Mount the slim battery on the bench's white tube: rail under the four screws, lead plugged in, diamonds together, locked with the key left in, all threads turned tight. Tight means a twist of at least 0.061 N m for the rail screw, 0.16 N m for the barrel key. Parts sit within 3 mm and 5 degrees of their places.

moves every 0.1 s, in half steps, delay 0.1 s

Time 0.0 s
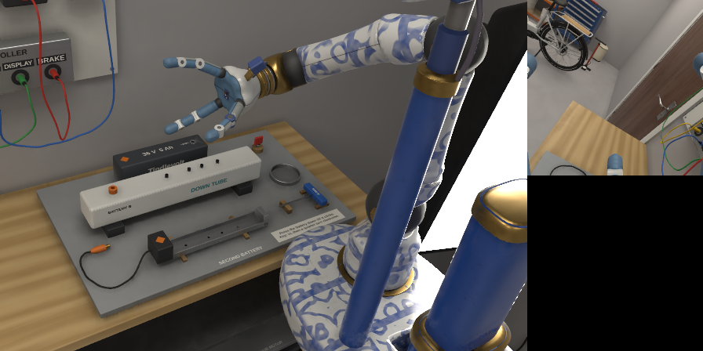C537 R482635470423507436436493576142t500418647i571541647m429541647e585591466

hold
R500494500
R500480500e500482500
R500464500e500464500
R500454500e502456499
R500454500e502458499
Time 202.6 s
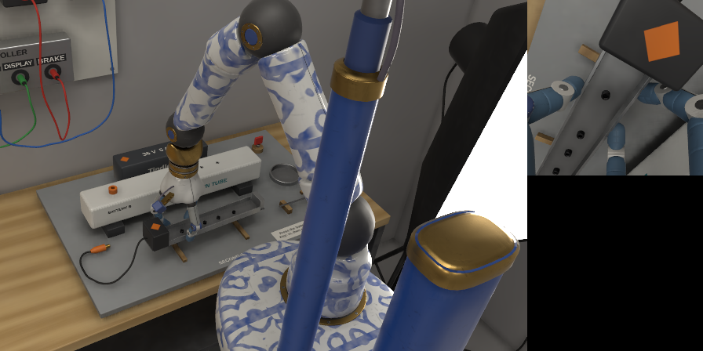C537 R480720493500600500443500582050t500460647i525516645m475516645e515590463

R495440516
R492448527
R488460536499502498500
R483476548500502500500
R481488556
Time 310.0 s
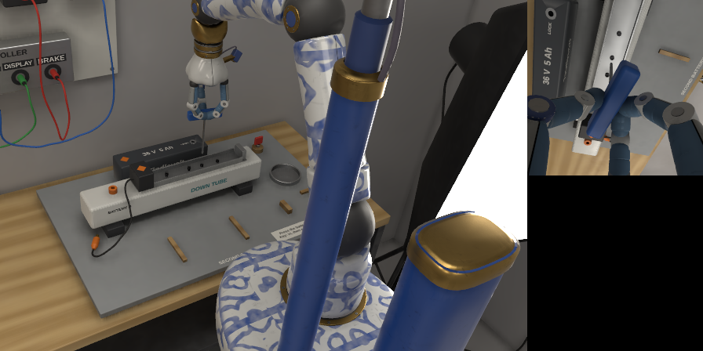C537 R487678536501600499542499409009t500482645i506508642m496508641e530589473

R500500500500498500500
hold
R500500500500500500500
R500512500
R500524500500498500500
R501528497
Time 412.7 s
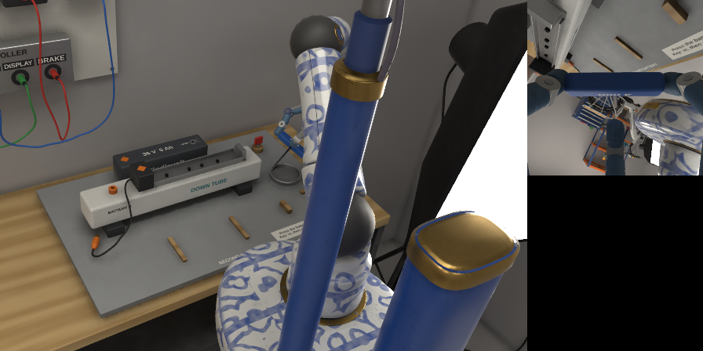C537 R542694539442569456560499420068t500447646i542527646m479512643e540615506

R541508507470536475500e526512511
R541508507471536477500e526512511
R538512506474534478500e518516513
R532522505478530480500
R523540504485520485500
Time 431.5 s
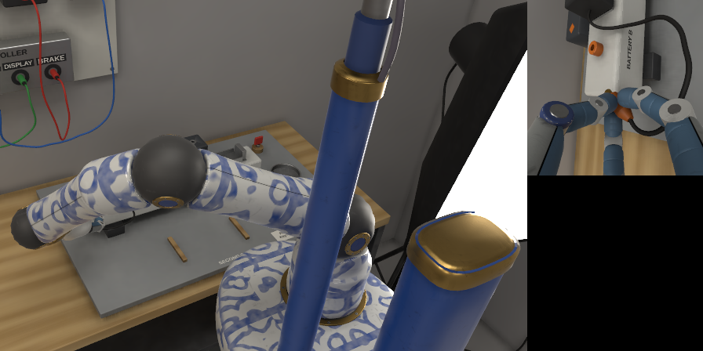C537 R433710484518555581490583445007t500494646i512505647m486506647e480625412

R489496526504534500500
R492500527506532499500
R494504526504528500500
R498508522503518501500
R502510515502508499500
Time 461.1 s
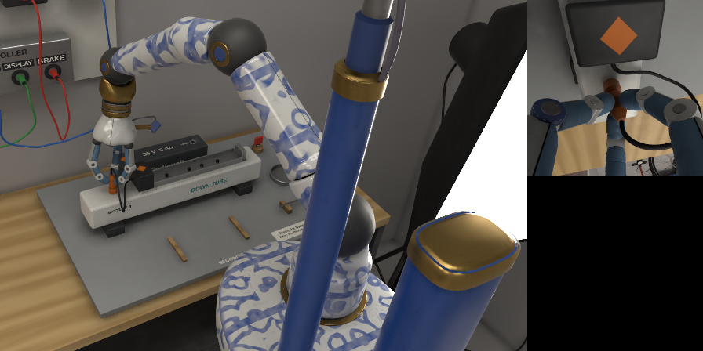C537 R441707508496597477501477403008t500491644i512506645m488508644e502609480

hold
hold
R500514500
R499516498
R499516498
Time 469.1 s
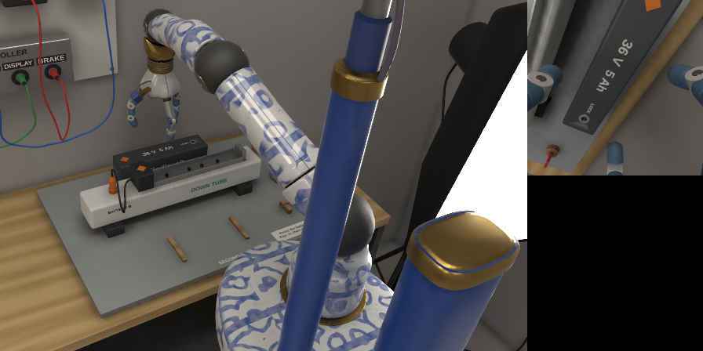C537 R459702557500600498447501584104t500440647i552530647m448530647e496624488

hold
hold
hold
R500510500
R500524500502498499500
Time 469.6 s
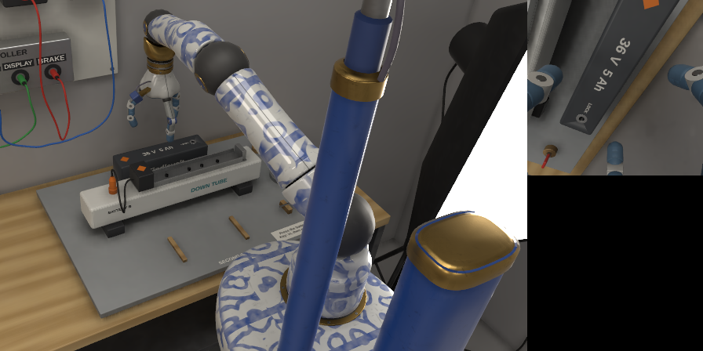C537 R459702558500600499446501584104t500440647i552530647m448530647e496623488

R499542503
R499554503502498499500
R500556504
R501550502501498502500e488524502
R502546499e489520501
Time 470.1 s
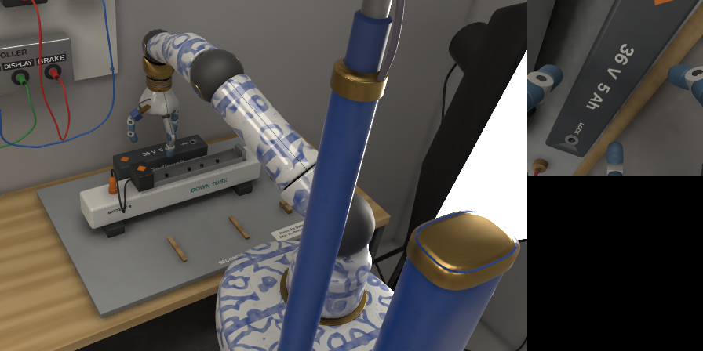C537 R459717558500600500445500583104t500440647i552530647m448530647e494630489

R500540500
R500530500500500500500
R500518500
R499508498
R500502500
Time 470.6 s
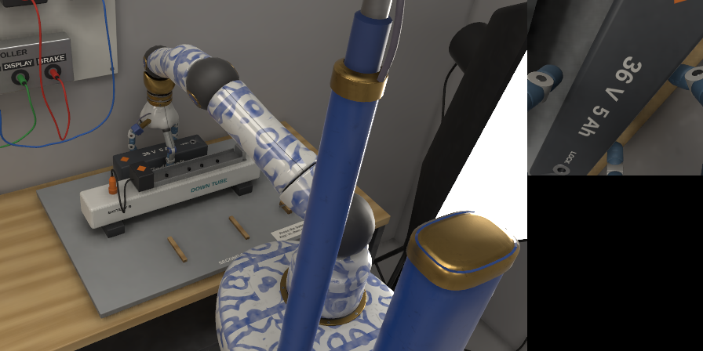C537 R459724558500600500445500583104t500440647i552530647m448530647e493633490

R500500500
Rt500507500i496498500m504498500
hold
Rt500505500m504498500
Rt500501500i496498500m504498500
Ri496498500m504498500
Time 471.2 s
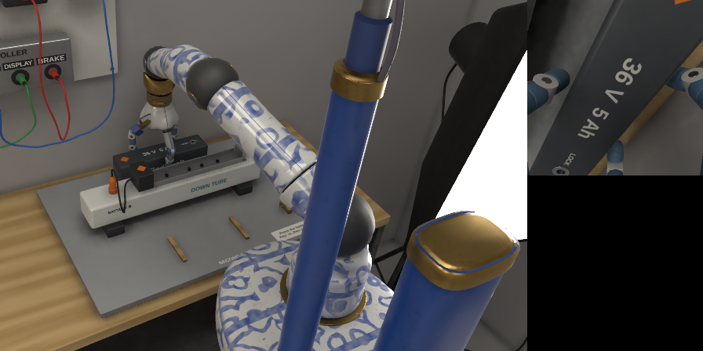C537 R459724558500600500445500583093t500447647i548528647m452528647e493633490

Rt500501500i496498500m504497500
Rt500502500i496498500m504497500
Rt500503500i496498500m504497500
Rt500504500i496497500m504498500
Rt500504500i496497500m504498500
Rt500505500i496497500m504498500
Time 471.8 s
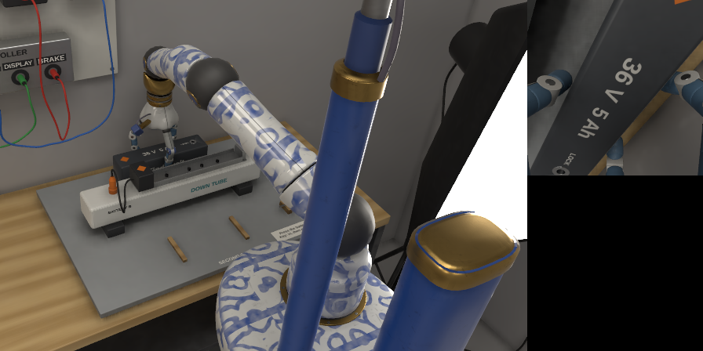C537 R459724558500600500445500583082t500449647i542524647m458524647e493633490

Rt500499500i496498500m504498500
Rt500499500i496498500m504497500
Ri495497500m500499500
Rm499500500
Ri495497500
hold
Ri495496500
hold
Ri495496499
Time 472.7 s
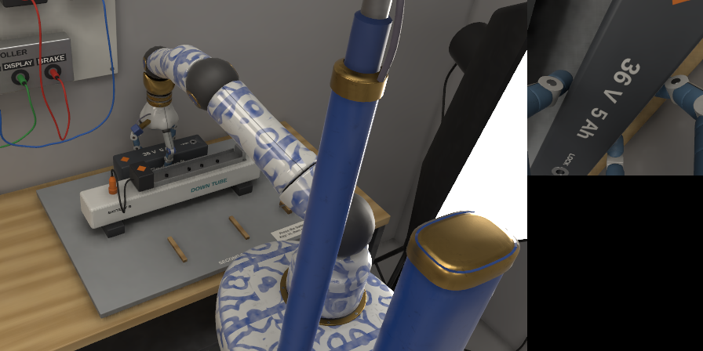C537 R458724558500600500445500583074t500449647i533521647m461522647e493633490

Ri495496499
hold
Ri495495500
Rt500509499i489492497m511493498
Rt500529493i467479483m534480486
Rt500546483i453471464m549472469
Rt500550478i457469461m544471466
Rt500553476i465469464m535471468
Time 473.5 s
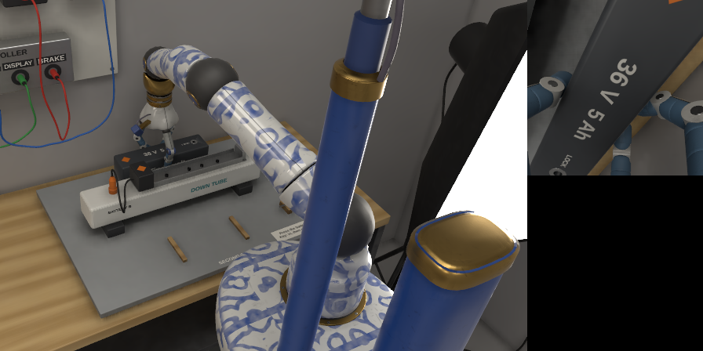C537 R459724558500600500445500583042t500451646i505518638m492518638e492633490

Ri477470475m522472478
Ri478469475
Ri478469474m521471477
R502496499
R502494499i479468473m521470476
R502484499
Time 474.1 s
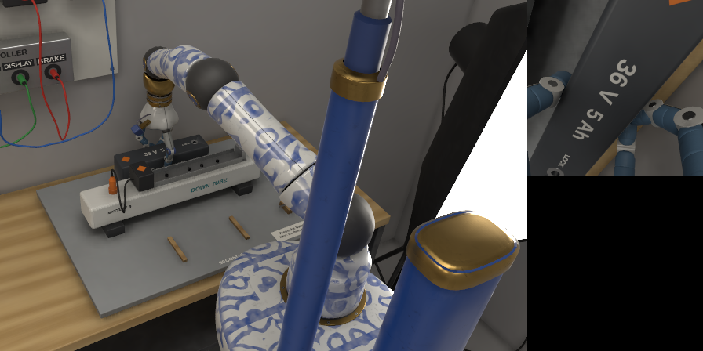C537 R458724558500600500445500583042t500451646i504518639m492518639e493633490

R500472500
R500454500t500554475i480467473m520470476
R502438499
R502418499
R501410497i482467474m520470476
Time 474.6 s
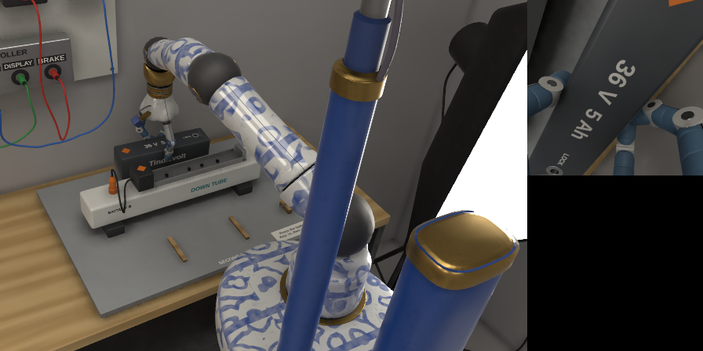C537 R459716558499600500445500583041t500450646i503517639m492517639e494629489

R501412497
R503416496m519470477
R511424491
R522438481500500500500i483467475m518470477
R534450470503500501500
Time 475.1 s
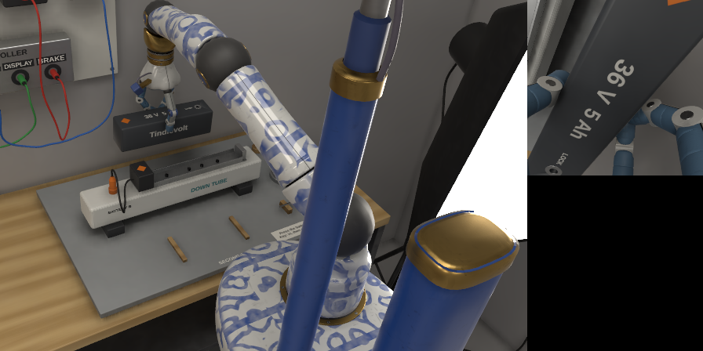C537 R460694557499600500445499583041t500449646i503516639m492516639e498617485

R547464458e517436447
R557474450503500501500i484467476m517470478
R559480449503500501500
R559482449502500499500i485467477m517470479
R554488454502500499500
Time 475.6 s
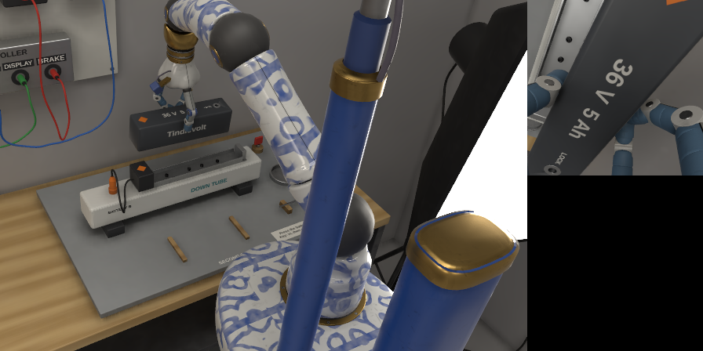C537 R474687545497600504445495583040t500448646i503515639m492515639e506599469

R541496463502500499500
R528502476i486467477m515470479
R516506487
R506506494i487468478
R501502497
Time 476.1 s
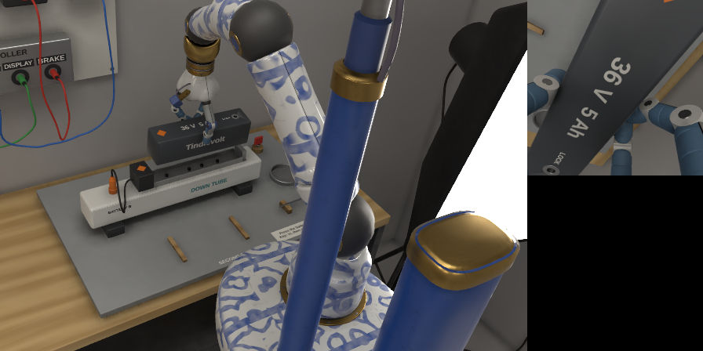C537 R482689539497600506445493583039t500446646i503514639m492513639e510594465

Ri488468479m514471480
hold
hold
Rm513470480
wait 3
R502494499496500497500
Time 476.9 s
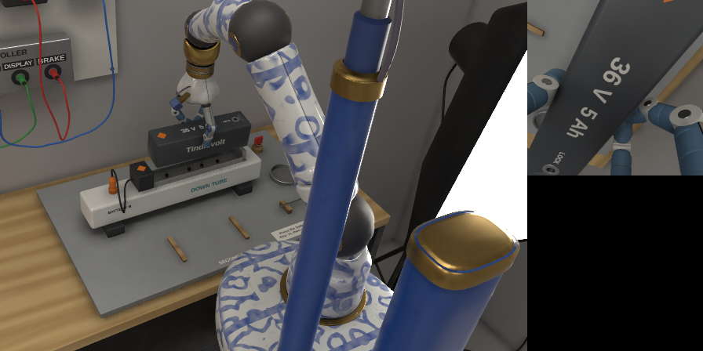C537 R482690538497600506445494583039t500446646i503513639m492513639e510594465

R500496500495500496500
R497500504494500494500i489468480
R496502505492498493500
R496504505491498491500
R497504504493498492500
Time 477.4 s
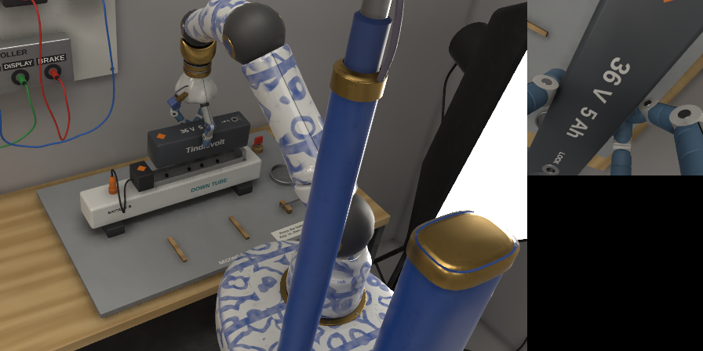C537 R481691539502600501444500583039t500446646i503513639m492513639e506598469

R498508501
R500510500
R502508499
R502502499
R502496499
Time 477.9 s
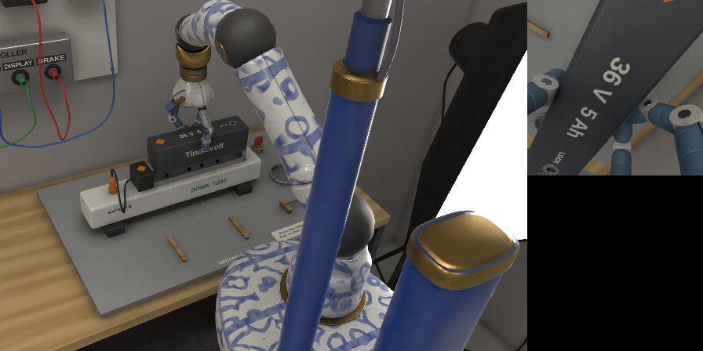C537 R481695540504600499443503582039t500446646i503513639m492513639e505600470

R502494499
hold
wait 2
R499492498
R498492496497500499500
R498494496
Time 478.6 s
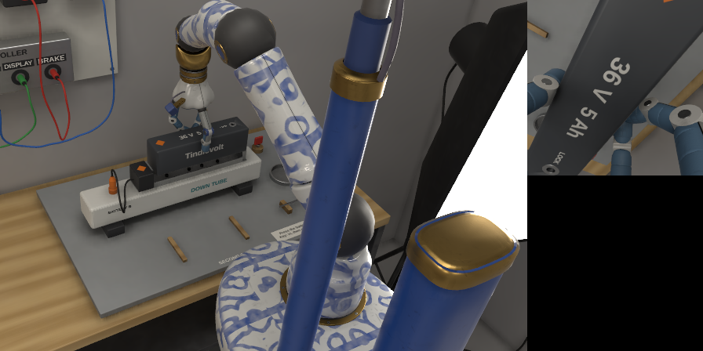C537 R481696539504600499443503582039t500446646i503513639m492513639e505600470

R498494496
R496492497
hold
R498492496
R498492496
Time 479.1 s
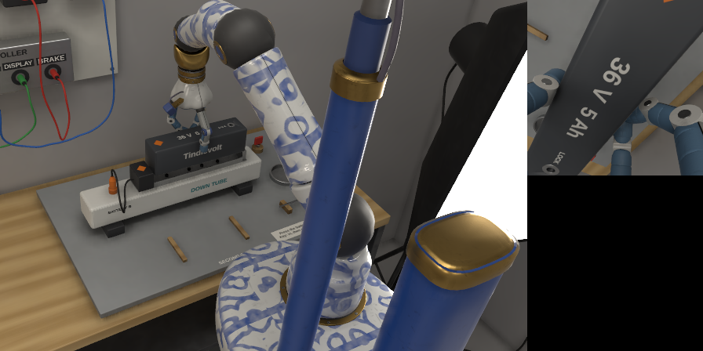C537 R480696539504600498443504582039t500446646i503513639m492513639e504600470

R498492496
R498494496
R496494497
R499492498
R502492499
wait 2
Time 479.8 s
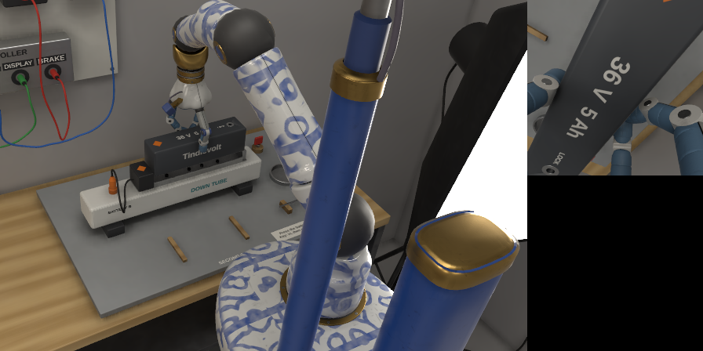C537 R480696539504600498443504582039t500446646i503513639m492513639e504600470

hold
Rt500558475i490468481
hold
R501496497
R501498497
R500502500
R500504500
R500504500
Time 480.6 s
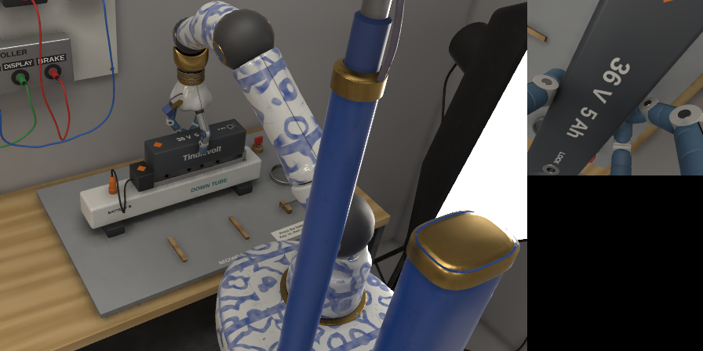C537 R480697539504600498443504582039t500446646i503513639m492513640e504601471

R501502497
R501502497
R501504497
R502504499
R500504500
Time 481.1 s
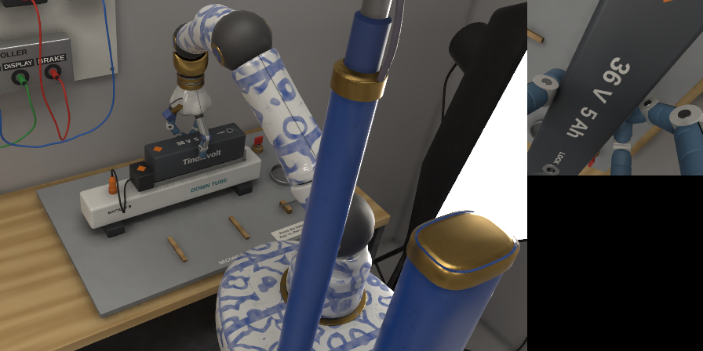C537 R480700539504600498443504582039t500446646i503513639m492513640e503602471

R500502500
R501502497
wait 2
R502504499
hold
R501508497
R501510497
R501512497
R501514497i491468482m513471481
R501518497
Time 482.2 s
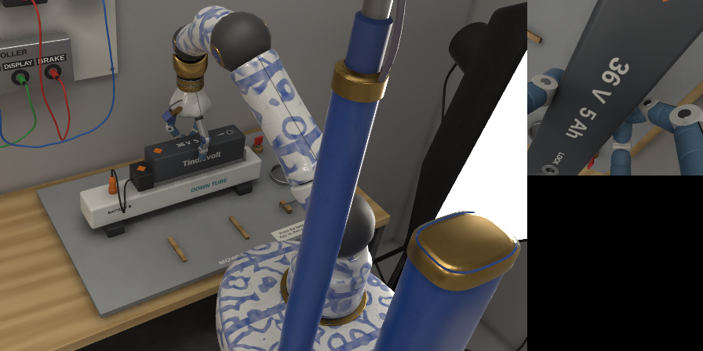C537 R479701539504600498443504582039t500445646i503513639m492513639e503602472

R501520497
R501520497t500559476i476476471m524478474
R501524497
R501524497
R499496503499500498500
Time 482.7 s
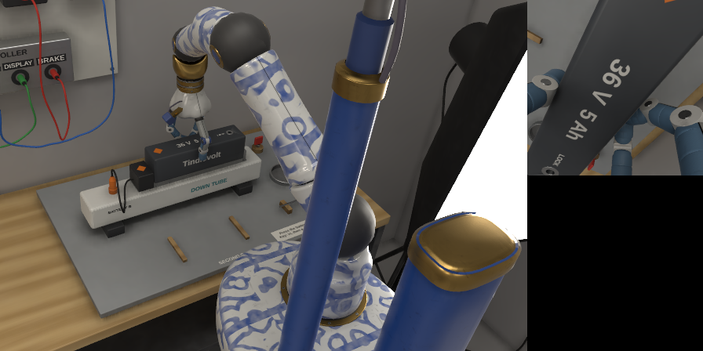C537 R480702539505600498443504582040t500447645i502514638m492514638e503603472

R498494501500502500500
Rt500557477m524476475
hold
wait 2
R500496500
hold
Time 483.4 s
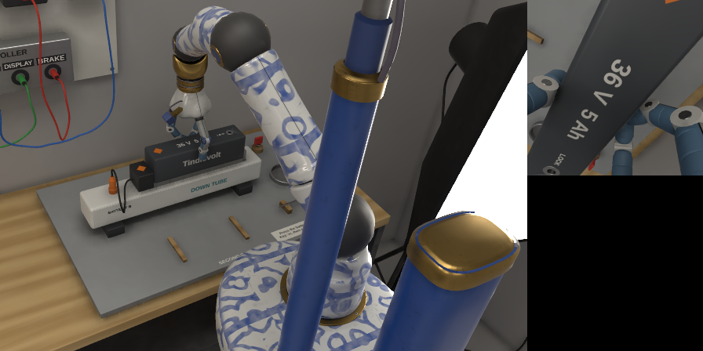C537 R480701539505600498443505582040t500447645i502515638m493515639e503603472

R500502500503502501500t500545487i479481479m519481482
Rt500516499i493492495m507493496
Rt500499500i500499500m500500501
Rt500498500i501500500m499500500
Rt500498500i501500500m499500500
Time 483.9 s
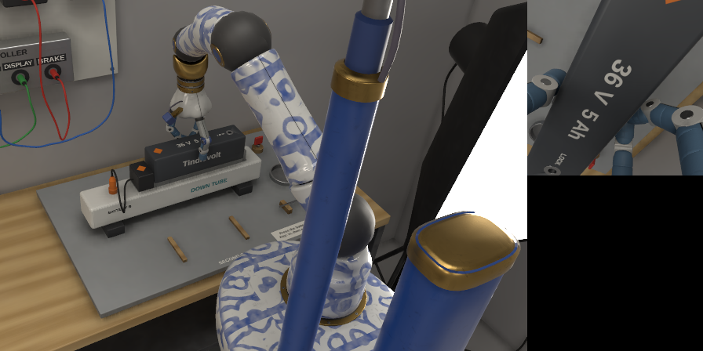C537 R480701539504600499443504582043t500445645i504515639m491515640e503602472

R500504500500500500500t500499500i501501500m499501500
R500502500t500496500i508502502m493503502
Rt500490501i522510505m478509505
Ri532509506m470510506
Rt500496501i530508505m475507504
